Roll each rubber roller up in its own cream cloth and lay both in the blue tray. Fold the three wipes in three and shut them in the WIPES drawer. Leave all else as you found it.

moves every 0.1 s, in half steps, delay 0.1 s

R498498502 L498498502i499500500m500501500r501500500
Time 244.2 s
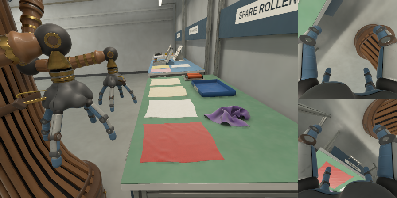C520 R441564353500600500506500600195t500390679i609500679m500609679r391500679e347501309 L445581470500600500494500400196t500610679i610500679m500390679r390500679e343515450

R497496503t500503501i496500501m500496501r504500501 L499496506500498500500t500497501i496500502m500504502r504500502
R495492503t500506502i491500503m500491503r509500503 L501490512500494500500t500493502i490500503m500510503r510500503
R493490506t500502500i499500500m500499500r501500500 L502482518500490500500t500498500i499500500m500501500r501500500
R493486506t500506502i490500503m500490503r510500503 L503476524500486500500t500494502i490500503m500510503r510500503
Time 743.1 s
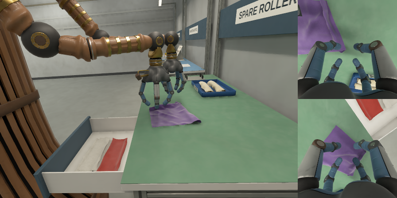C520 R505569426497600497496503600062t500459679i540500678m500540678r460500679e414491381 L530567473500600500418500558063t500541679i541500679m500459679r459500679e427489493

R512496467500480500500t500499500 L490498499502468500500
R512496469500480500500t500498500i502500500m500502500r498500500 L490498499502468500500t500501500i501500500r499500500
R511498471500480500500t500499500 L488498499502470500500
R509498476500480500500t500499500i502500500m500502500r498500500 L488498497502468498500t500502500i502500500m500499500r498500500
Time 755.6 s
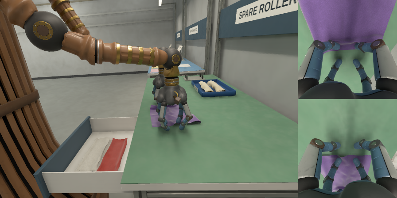C520 R521586402500600495425504566064t500458677i541500677m500541677r458500678e426486372 L518586470500600504437503422065t500544678i543499678m500460677r459500677e415498480

R498498502t500502500i498500500m500498500r503500500 Lt500498500i498500500m500502500r502500500
L500500496i498500500r502500500
R498498500t500501501i500500501m500500501r500500501 L500500494t500498500m500502500
R498498500t500506502i495500502m500495502r505500502 L500502494i498500500r502500500
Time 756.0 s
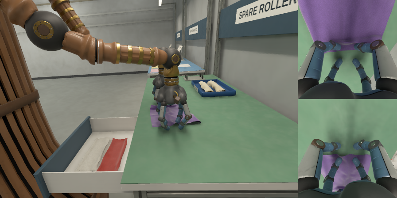C520 R521586403500600494425504566060t500460678i539500677m500539677r461500678e427486372 L517586470499600504437503422061t500542678i540500677m500462677r461500677e415498480

R498498502t500504501i499500501m500498501r502500501 Lt500498500m500502500
R496500502t500503499i496500499m500496499r505500499 L500500494r502500500
Rt500504498i493500498m500493498r508501498 Li498500500m500502500
R496500500r507501498 L500502494t500499500r502500500
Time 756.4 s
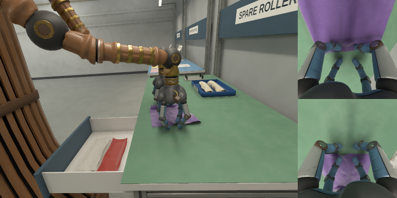C520 R521586404500600494425504566053t500464679i536500678m500536678r464499679e427486373 L517586469499600505437503422057t500540677i539500677m500463677r463500677e416498479

R498498502 Lt500499500
L500500494i499501500m500501500
R498498500t500498502i503500502m500503502r497500502 L500500494t500499500i499501500m500501500r501500500
R496498500t500503502i498500502m500498502r502500502 L500500494i499501500
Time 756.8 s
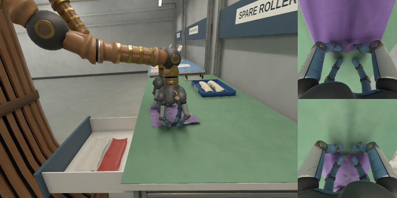C520 R521586404500600494425504566043t500467677i530500677m500530677r470500677e427485373 L518586468499600505437503422054t500538677i537499677m500465677r464500677e416498479

R496498502t500509501i492500502m500492502r508500502 L500502494m500501500r501500500
Rt500512500i489500501m500490501r510500501 Lt500500501i499500500m500501500
Rt500503499i496500499m499497499r504501499 Lr501500500
Rt500505498i493500496m499492496r508501496 Lt500500501m500501500
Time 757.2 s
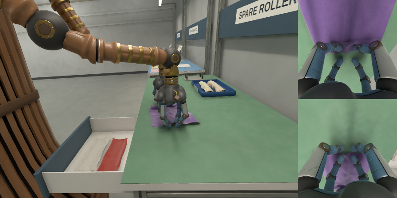C520 R521586405500600494425504566032t500474679i525500680m501526680r474499680e427485373 L518586468499600505437503422051t500537677i536499677m500466677r465500677e416498479

Rt500505498i493500497m500493497r508501497 Li499501500m500502500r501500500
Ri494500498r507500498 Lt500500501r501500500
hold
Rt500499502i503500502m500503502r497500502 Li499500500r501500500
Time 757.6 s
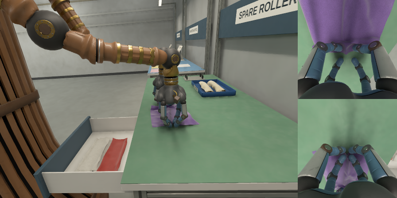C520 R521586405500600494425504566018t500480677i518500676m500518676r482500677e427485373 L518586468499600505437503422049t500536677i535500677m500467677r466500677e416498479

Rt500499501i501500501m500501501r500500501 Lt500499500i498500500m500501500r502500500
Rt500501499i498500499m500499499r502500499
Rt500499500i502500501m500502501r498500501
Rt500499501m500502502 Lm500501500
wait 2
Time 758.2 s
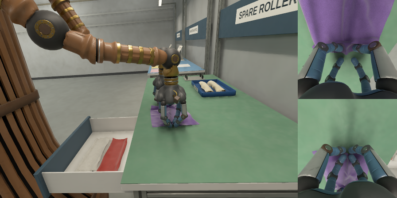C520 R521586405500600494425504566020t500480678i519500678m500520678r481500678e427485373 L517586467499600504437503422047t500535677i533500677m500469677r468500677e416498479

hold
Lt500497500i497500499m500503499r503500499
R498500498m499502500 L502500496t500496499i495500498m500505498r505500498
R498502498
Rm499502501 Lt500496499i496500499m500504499r504500499
Rm499502501 L500500496
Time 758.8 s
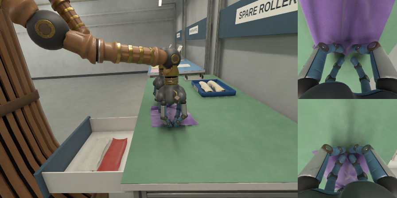C520 R521586405500600494425504566021t500479679i520500678m500520678r480500678e427485373 L518586467499600505437503422040t500533676i529500675m500473675r472500675e416498479

Li498500500
Rm499502502 L500500496t500498500i498500500m500502500r502500500
Rr498499501 Lt500498500
Rm499503502 L500500496i498500500r502500500
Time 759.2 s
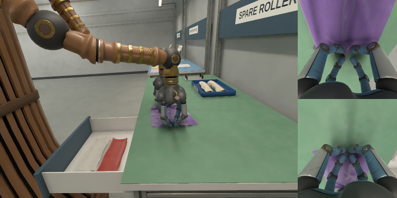C520 R521586405500600494425504566021t500479679i520500678m500520678r480500678e427485373 L518586467499600505437503422035t500530676i527500675m500475675r474500675e416498479

R498502498r499500501 Lt500498500i498500500m500502500
L502500496t500498500r502500500
L502500496i498500500
Rm498504502 L502500496t500498500m500502499r502500499
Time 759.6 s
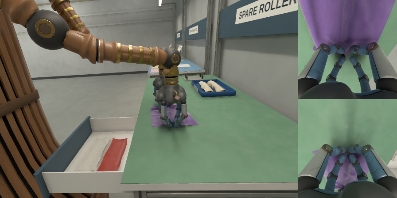C520 R521586405500600494425504566021t500479679i520500678m500520679r480500679e427485373 L518586466499600505437503422031t500528676i525500675m500477675r476500675e416498478

hold
R498500498r498500501 Lt500498500i498500499r502500499
L500500498i498500500m500501500
Rm498504501 Lm500501500r501500500
Lr501500500
Lt500499500m500502500
Rr498499500 Lr501500500
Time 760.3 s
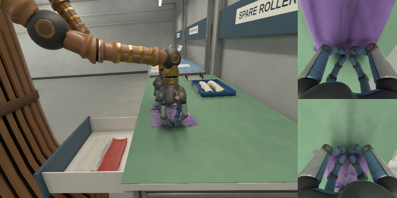C520 R521586405500600494425504566022t500479679i520500678m500521679r480500679e427485373 L518586466499600505437503422027t500526676i522500675m500479674r479500674e416498478

Lt500498500i499500499
R496502500 Lr501500500
hold
R498504498m499503502r499500501 Lt500498500i499500500m500501500r501500500
hold
Rm499503502 Lr501500500
Lt500498499i499500500m500501500r501500500
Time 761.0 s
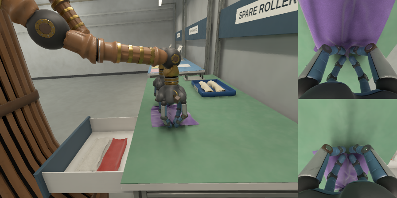C520 R521586405500600495425504566022t500479679i520500678m500521679r479500679e428485373 L518586466499600505437503422024t500525676i521500674m500482675r481500674e416497478

Lt500497499
R496502498m499503502 Li499500500r501500500
hold
Li499500500m500501500r501500500
Li499500500
hold
Lt500498500i499500500r501500500
Rm500500501r500501500 Lm500501500
R498504500t500504498i496500498m500495497r505500497
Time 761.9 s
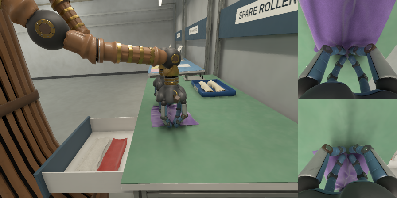C520 R521586405500600495425504566022t500479679i520500678m500521679r479500679e427485373 L518586466499600505437503422020t500523676i519500674m500483675r482500674e416498478

Rt500506497i493500497m500492496r508500496 Li499500500r501500500
R498504500t500506497i491500496m500490495r510500495 L500500498t500498500m500501500
Rt500504498 Li499500500r501500500
Ri496500498 Lt500498500i499500500r501500500
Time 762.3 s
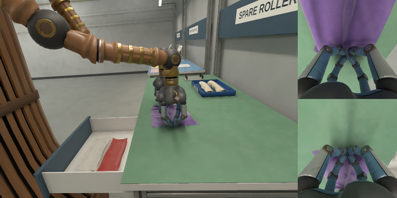C520 R521587405500600494425504566009t500485676i514500675m501513675r486499675e428485373 L518586465499600505437503422018t500522676i518500675m500484675r483500674e416498478

Lt500498500i498500500m500502500r501500500
R496498500 Lr501500500
Lt500497499m500502499
R498500500t500502499 L500500498t500497499i498500499r502500500
Lt500497499
